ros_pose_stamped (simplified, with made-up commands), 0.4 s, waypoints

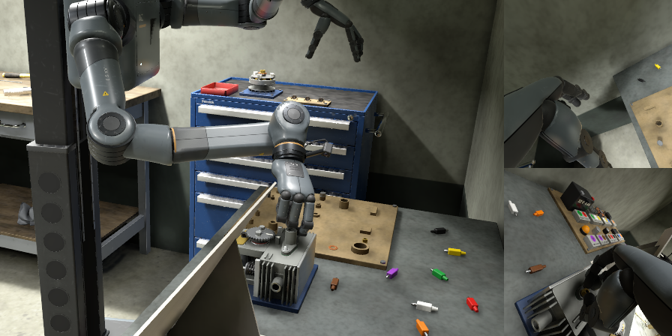R 533 -479 84, -11 -15 -98, 25 -96 12, 0, tips 16 34 107, 25 55 109, 6 45 63, -13 42 57. L 606 -11 363, 0 0 -100, -100 0 0, 96, tips 17 13 122, 29 -106 123, 6 -107 125, -18 -107 121. Base. Camera 523 -1417 522, -7 95 -32, 99 9 4
right_pose: {position: {x: 0.5329, y: -0.4787, z: 0.0836}, orientation: {x: 0.988, y: 0.125, z: -0.063, w: 0.066}}
right_gripper: {position: 0.0000}
right_thumb: {thumb_x: 0.0160, thumb_y: 0.0340, thumb_z: 0.1073}
right_index: {index_x: 0.0247, index_y: 0.0553, index_z: 0.1092}
right_middle: {middle_x: 0.0056, middle_y: 0.0449, middle_z: 0.0633}
right_ring: {ring_x: -0.0135, ring_y: 0.0421, ring_z: 0.0570}
left_pose: {position: {x: 0.6062, y: -0.0106, z: 0.3628}, orientation: {x: 0.707, y: -0.707, z: 0.000, w: 0.000}}
left_gripper: {position: 0.0960}
left_thumb: {thumb_x: 0.0169, thumb_y: 0.0126, thumb_z: 0.1220}
left_index: {index_x: 0.0291, index_y: -0.1060, index_z: 0.1235}
left_middle: {middle_x: 0.0056, middle_y: -0.1069, middle_z: 0.1246}
left_ring: {ring_x: -0.0180, ring_y: -0.1070, ring_z: 0.1210}
base: {forward: 0.0000, left: 0.0000, turn_left: 0.000}

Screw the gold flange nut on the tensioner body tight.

right_pose: {position: {x: 0.5330, y: -0.4797, z: 0.0846}, orientation: {x: 0.991, y: 0.093, z: -0.066, w: 0.068}}
right_gripper: {position: 0.0029}
right_thumb: {thumb_x: 0.0168, thumb_y: 0.0316, thumb_z: 0.1075}
right_index: {index_x: 0.0247, index_y: 0.0583, index_z: 0.1090}
right_middle: {middle_x: 0.0056, middle_y: 0.0450, middle_z: 0.0632}
right_ring: {ring_x: -0.0133, ring_y: 0.0414, ring_z: 0.0577}
left_pose: {position: {x: 0.6063, y: -0.0121, z: 0.3625}, orientation: {x: 0.707, y: -0.707, z: 0.000, w: 0.000}}
base: {forward: 0.0000, left: 0.0000, turn_left: -0.001}
